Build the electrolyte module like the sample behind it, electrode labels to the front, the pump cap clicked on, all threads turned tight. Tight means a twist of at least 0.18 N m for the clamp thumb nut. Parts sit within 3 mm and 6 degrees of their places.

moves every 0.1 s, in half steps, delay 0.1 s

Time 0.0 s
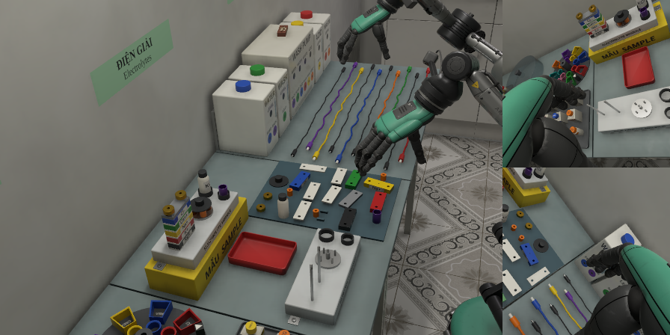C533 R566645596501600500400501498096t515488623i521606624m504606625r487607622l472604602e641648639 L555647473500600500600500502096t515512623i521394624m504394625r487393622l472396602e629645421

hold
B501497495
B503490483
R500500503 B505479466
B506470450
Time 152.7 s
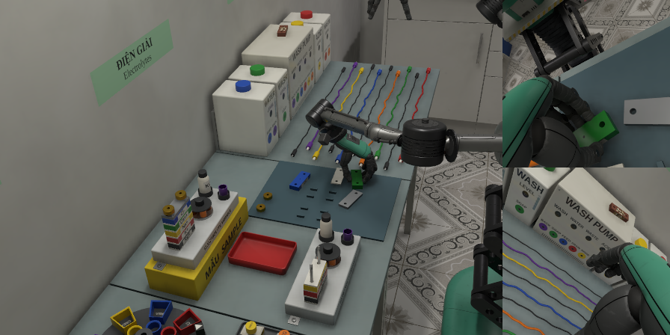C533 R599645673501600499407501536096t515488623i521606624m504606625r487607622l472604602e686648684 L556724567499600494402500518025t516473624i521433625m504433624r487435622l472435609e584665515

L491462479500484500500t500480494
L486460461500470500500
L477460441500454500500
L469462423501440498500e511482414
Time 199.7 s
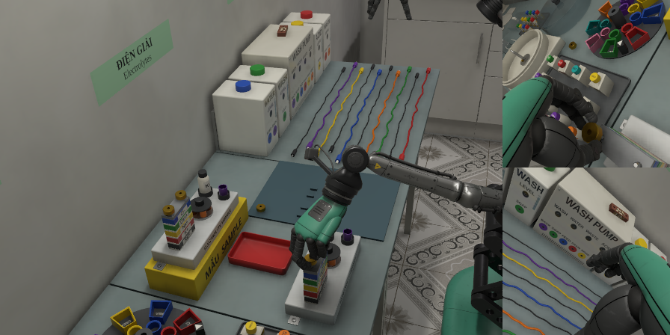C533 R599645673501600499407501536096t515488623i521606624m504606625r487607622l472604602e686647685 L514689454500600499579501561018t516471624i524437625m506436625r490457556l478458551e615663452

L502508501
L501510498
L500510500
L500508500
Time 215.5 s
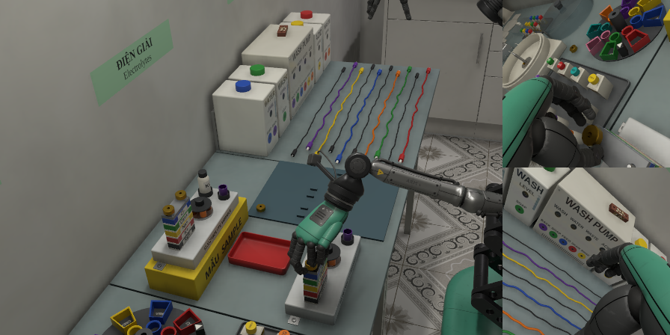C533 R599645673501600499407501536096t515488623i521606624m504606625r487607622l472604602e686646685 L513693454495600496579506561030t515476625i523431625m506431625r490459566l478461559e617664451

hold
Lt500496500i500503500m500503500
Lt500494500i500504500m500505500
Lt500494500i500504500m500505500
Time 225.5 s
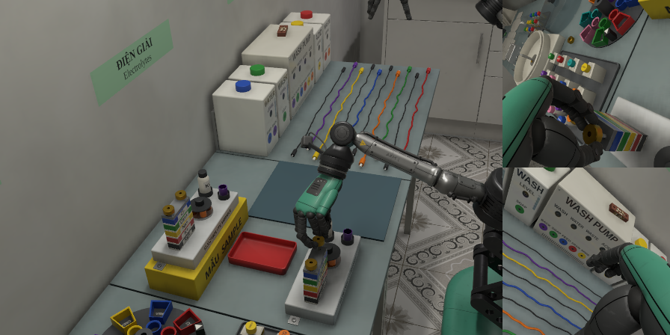C533 R599645673501600499407501536096t515488623i521606624m504606625r487607622l472604602e685648685 L518689467514597482579500561019t515472624i524438625m507437625r490457556l478458552e607663458

Lr500501502l501501502
Lt500494499i500502500m500503499r500500502
L499502502
L497504503r500500501l500500501
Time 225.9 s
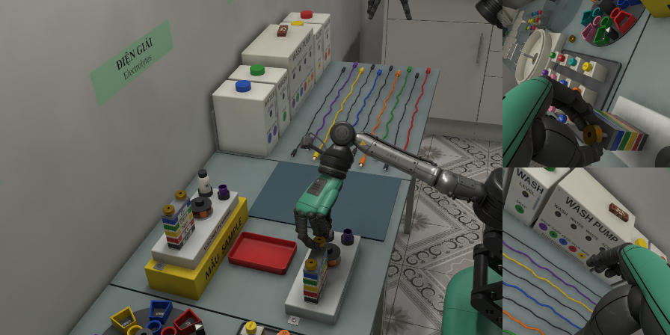C533 R599645673501600499407501536096t515488623i521606624m504606625r487607622l472604602e685648685 L519689467514597482579500562020t515473625i524438625m506438626r490458559l479459554e607663458

L499508502
L500508500t500496499r500501501
L500510500i500502499m500502499r500501502l501501501
L500510500t500497499i500501499l501501502
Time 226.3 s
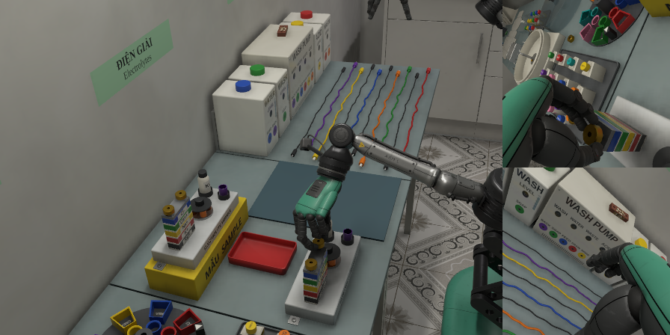C533 R599645673501600499407501536096t515488623i521606624m504606625r487607622l472604602e685648685 L518691467514597482579500562020t515473625i524438626m506437626r490459560l478459554e607664458

Lr500500502
Lt500495499m500503499
Lt501491499i499503500m500504499
Lt501488497i499504499m500505498r500500497l500499498
L500500500500506500500
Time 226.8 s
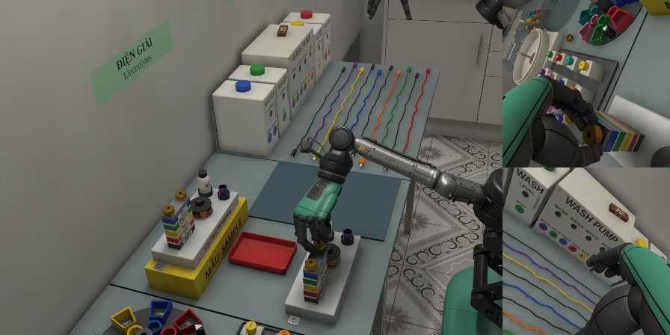C533 R599645673501600499407501536096t515488623i521606624m504606625r487607622l472604602e685648685 L518692467514597482579500562020t515473625i524439626m506438626r490459562l479460556e607664458

L502500501500536500500t501492498l500500498
L503500503500568500500t500494499i500502500m500504499r499499498l500499498
L506500502500594500500m500503499
L506500502500604500500t500493499
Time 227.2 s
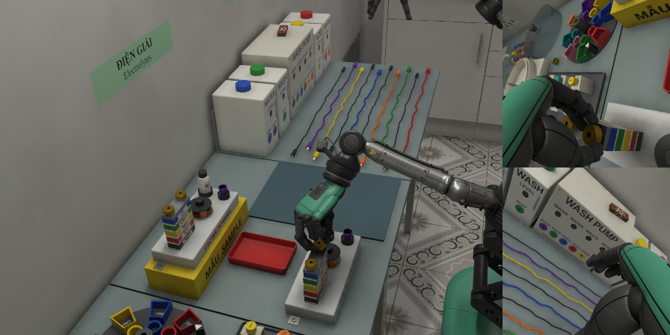C533 R599645673501600499407501536096t515488623i521606624m504606625r487607622l472604602e685648685 L518692468506597477597500524019t515473625i524439626m506438626r490458558l478459553e615666452

L506500500502604501500
L506500500502592501500t499494499r500500501l501501501
L503500500502558501500t499495499i500501499m500503499
Lt499496499r500501502l501501502
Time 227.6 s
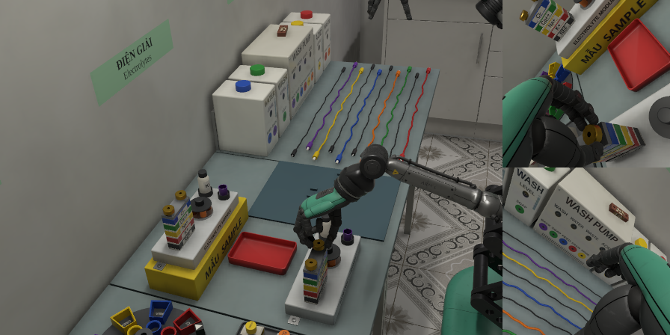C533 R599645673501600499407501536096t515488623i521606624m504606625r487607622l472604602e685648685 L519692468492597478594500466019t515473625i524439626m506438626r490458559l479459553e622667447

Lt499497499m500502499r500501502l500501502
Lr500501503l500501502
Lt499496499
Lt499493499m500503499r500500501
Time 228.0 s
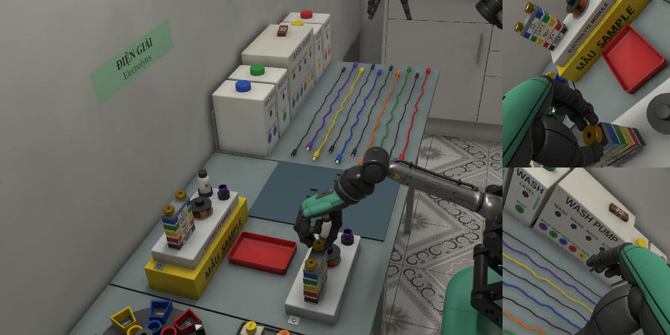C533 R599645673501600499407501536096t515488623i521606624m504606625r487607622l472604602e685648685 L519692468491597479593500463020t515473625i524439625m506438625r490460562l478461556e623667447

L500500500t500497499m500501499
Lt500501500i500501500m500500501r500500499
Li500499500m500499500
Lt500502500i500498500m500498500
Lt500502500i500497500m500497499
Lt500503500i500496500m500497500
Lt500503500i500494500m500494500r500500502l500500501
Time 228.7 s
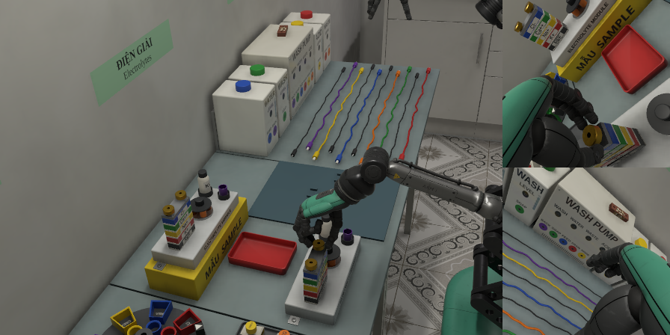C533 R599645673501600499407501536096t515488623i521606624m504606625r487607622l472604602e685648685 L519692468491597479593500463024t515476625i524437625m506436625r490460561l478461556e623667447

Lt500501500l500500502
Lt500499500m500497500r500500502
Li499498500r500500502l501500502
L500502497514500496500r500500502
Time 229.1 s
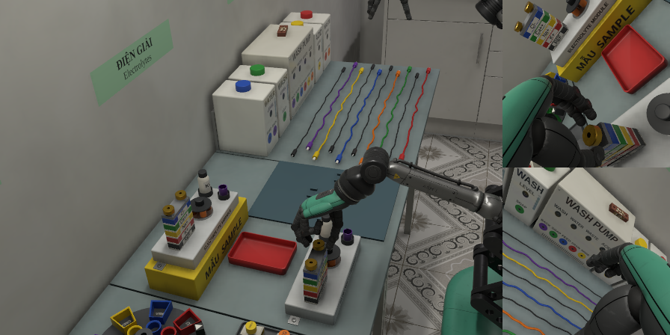C533 R599645673501600499407501536096t515488623i521606624m504606625r487607622l472604602e685648685 L519692468491597479593500463032t515478625i524431625m506430625r490460563l478461558e623667447

L499506489539502492500r500500502
L501504496542502489500l500500501
L507498517522500487500
L498496533504500490500
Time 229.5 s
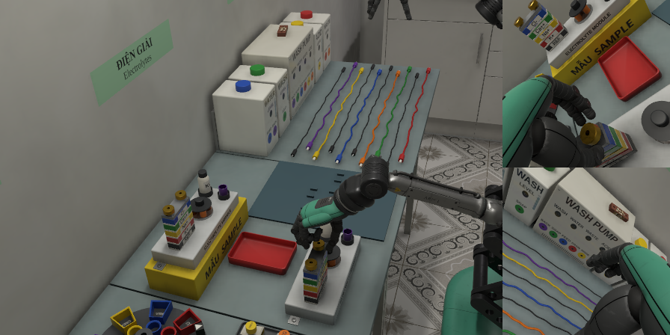C533 R599645673501600499407501536096t515488623i521606624m504606625r487607622l472604602e685648685 L519693468496600498593503462031t515477625i523430625m506430626r490460566l479461559e623667447

L478496531e469492518
L472498508e473490516
L484500478
L490502460
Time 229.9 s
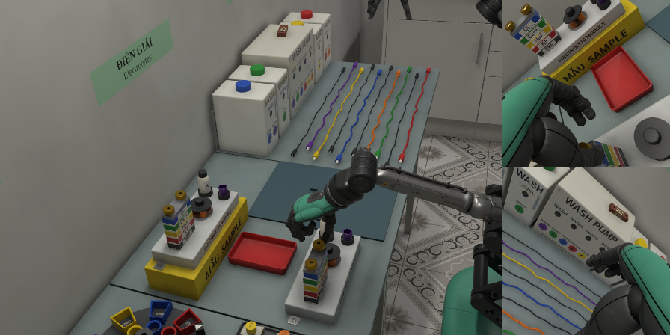C533 R599645673501600499407501536096t515488623i521606624m504606625r487607622l472604602e686648685 L516692473500600500593499462032t516477625i523430625m506430626r490460566l478461560e617666450

L480502456t495498499
L493502454t490496499
L530504447
L552502468t492489498
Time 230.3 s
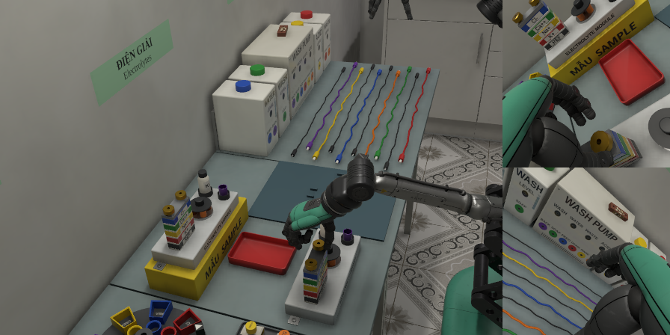C533 R600645673500600499407501536096t515488623i521606624m504606625r487607622l472604602e686648685 L515692466500600500593499463038t518484625i523430625m506430626r490460566l478461560e616665451

L540498511t499498500
L526496546t501500500
L530498560t503502501i501507500
L510498549i501510499
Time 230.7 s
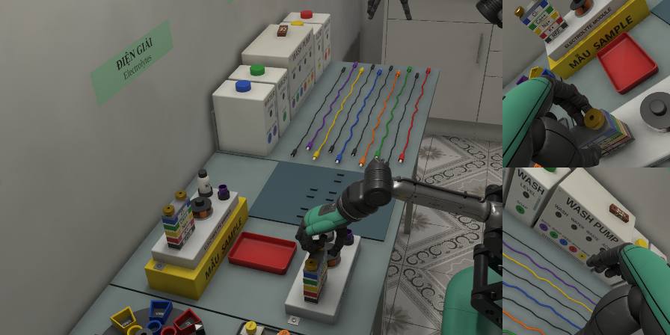C533 R599645672501600499407501536096t515488623i521606624m504606625r487607622l472604602e686648684 L522693465500600500593500463034t513475624i523423626m506429626r490460566l478461560e624666446

L464498538i501505499m501508498
L441498513i501500500m500507498
L459502483i500498500m500502499
L481502464m500499500
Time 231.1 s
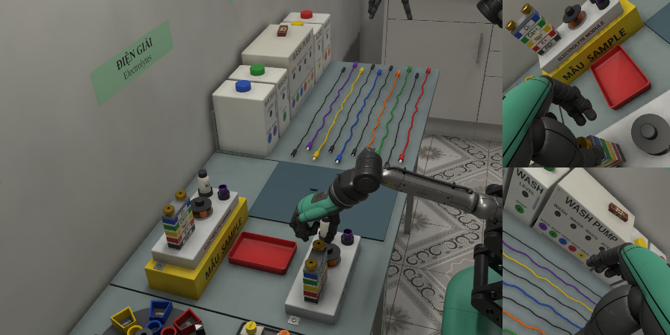C533 R600645673500600499407501536096t515488623i521606624m504606625r487607622l472604602e686648685 L517692473500600500593500462030t515477625i524432625m506431625r490460566l478461560e618666450

L479502458
L493502454t490494498
L531504450t490488498
L552502471t494489498
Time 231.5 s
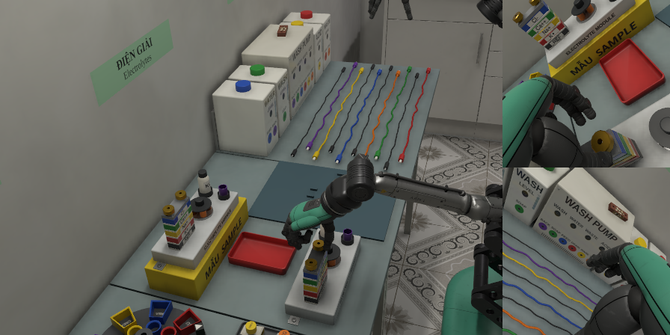C533 R600645673500600499407501536096t515488623i521606624m504606625r487607622l472604602e686648685 L515692465500600500593499463038t518483625i524430625m506430625r490460566l478461560e616666451

L542498513500500500500t500498500
L527496545t501501500
L529498557i501507499
L509498548t501502501i500509499m500502500
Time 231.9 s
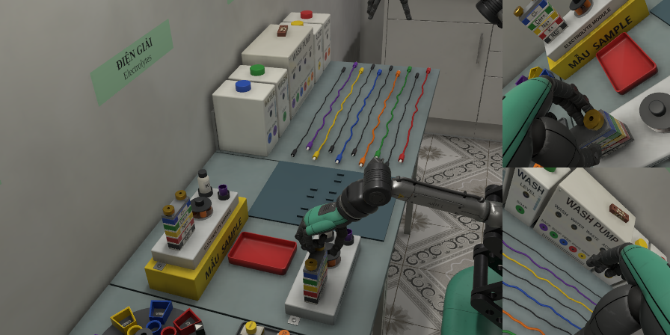C533 R599645672501600499407501536096t515488623i521606624m504606625r487607622l472604602e686648684 L522693465500600500593500463033t514474624i524423626m506428625r490460566l478461560e624666446

L463498537m501509499
L440498514i500501500m500508498
L459502486i500499501m500502500
Re501500498 L481502464m500499500e491492508
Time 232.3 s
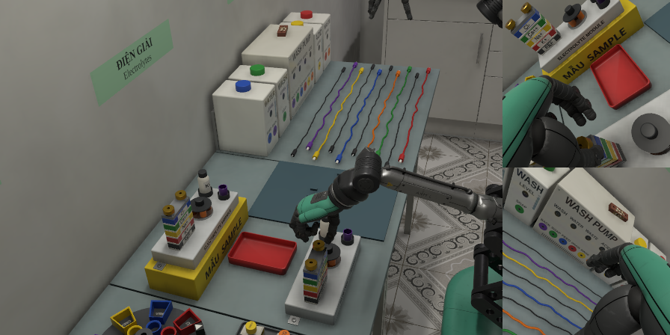C533 R600645673500600499407501536096t515488623i521606624m504606625r487607622l472604602e686648685 L517692472501600500593499462030t515477625i524432625m506431625r490460566l478461560e618666450

L480500459t495496499i500499500
L494500452t491494499
L532504448t490488498
L550502470t493488498
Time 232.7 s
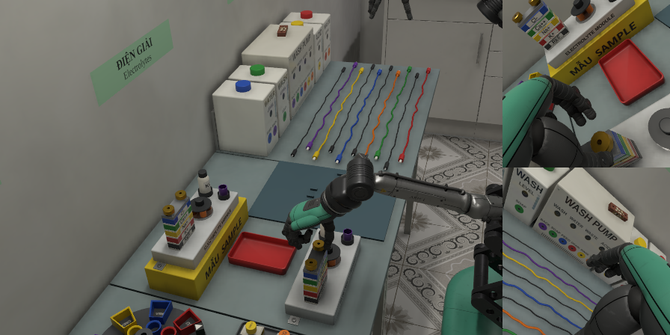C533 R600645673500600499407501536096t515488623i521606624m504606625r487607622l472604602e686648685 L515692466501600500593499463038t518484625i524430625m506430625r490460566l478461560e616665451

L539498513t499498499
L526496546t501501500
L531498559i501507499
L512498547t501502501i500509499
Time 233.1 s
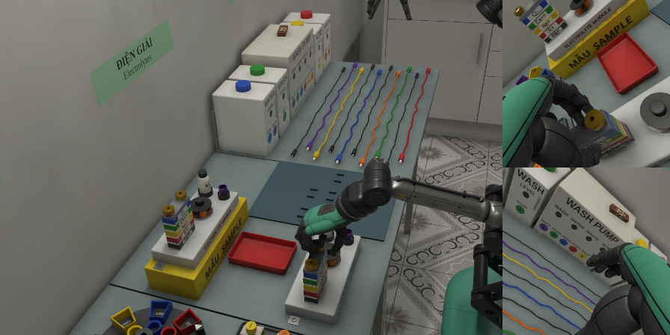C533 R599645672501600499407501536096t515488623i521606624m504606625r487607622l472604602e686648684 L521693465500600500593500463033t514475624i524424626m506429626r490460566l478461560e624666446

L463498537m501508498
L440498514i499500500m500507498
L459502486i500498500m500502500
L481502464m500500501
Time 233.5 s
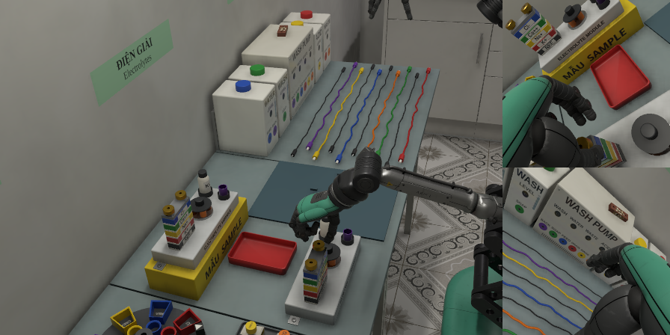C533 R600645673500600499407501536096t515488623i521606624m504606625r487607622l472604602e686648685 L517692473501600500593499462030t515477625i524432625m507431625r490460566l478461560e618666450

L479502458t495496499
L493502454m500499500
L532504448t490488498
L552502471t494488498
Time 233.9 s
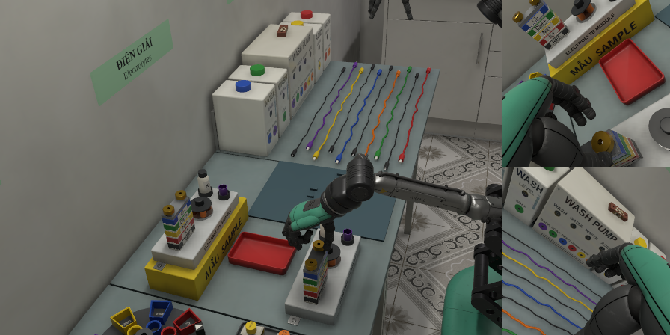C533 R600645673500600499407501536096t515488623i521606624m504606625r487607622l472604602e686648685 L515692465501600500593499463038t518483625i524430625m507430626r490460566l478461560e616665451

L542498513t499498500
L526496546t501501501i500501500
L529498557i501507500
L509498548i500510499
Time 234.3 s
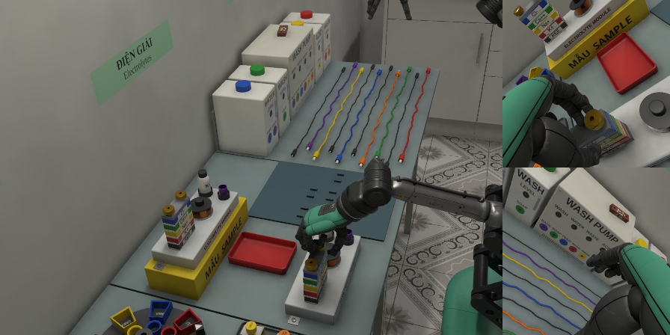C533 R599645672501600499407501536096t515488623i521606624m504606625r487607622l472604602e686648684 L522693465500600500593500463034t513475624i523423626m506429626r490460566l478461560e624666446

L464498538t501501500i500504499m501508498
L442498515i500500499m500507498
L459502486m500502500
L481502464i500498501m500500501
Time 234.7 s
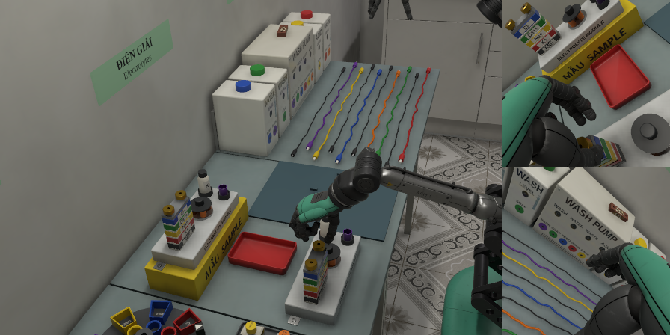C533 R599645673500600499407501536096t515488623i521606624m504606625r487607622l472604602e686648685 L516693472501600500593499462032t517478625i524431625m507431625r490460566l478461560e617666450

Re501500498 L479500458t495497499m500499500e486492509
L494500452t491494499m500499500
L532500448t490488499
L552504471t494489498
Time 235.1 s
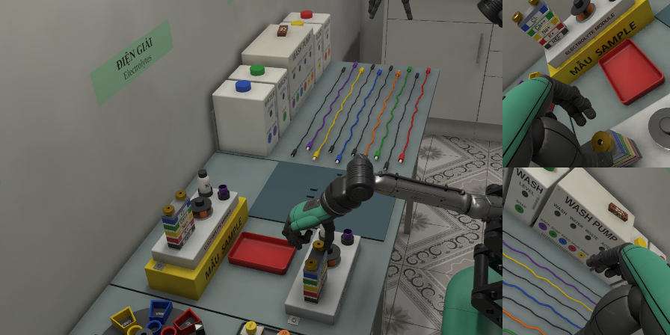C533 R600645673500600499407501536096t515488623i521606624m504606625r487607622l472604602e686648685 L515692465501600500593499463038t518484625i524430626m507430625r490460566l478461560e616665451

L539498513t499498500
L526496546t501501500
L529498557i501507499
L509498548i500509498
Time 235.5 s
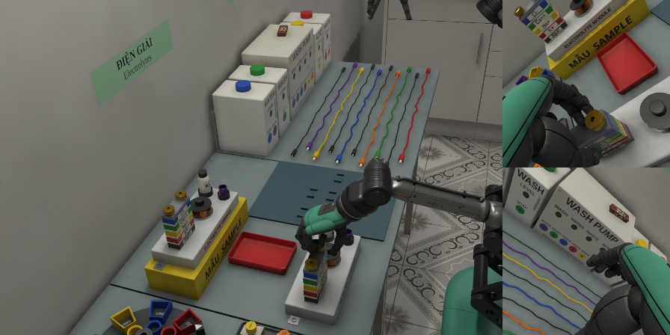C533 R599645672501600499407501536096t515488623i521606624m504606625r487607622l472604602e686647684 L521693465500600500593500463033t514475624i523423627m506429626r490460566l478461560e624666446

L463500537i500504499m500509498
L440500514i500501500m500507498
L461502484i500499500m500502499
L481500464i500499500m500499500
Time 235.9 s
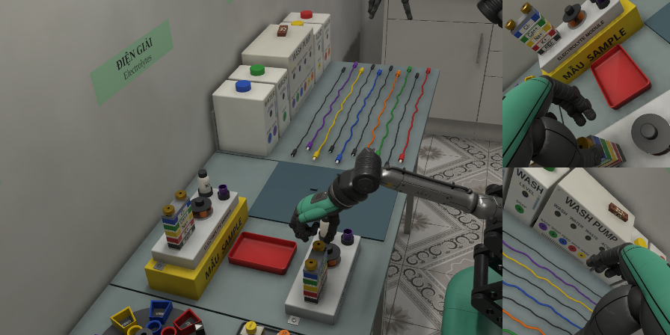C533 R600645673500600499407501536096t515488623i521606624m504606625r487607622l472604602e686647685 L517692472501600500593499462029t515476624i524432625m506431625r490460566l478461560e618666450

L479500458
L475502465
Lt490488499
L489504498t493486498
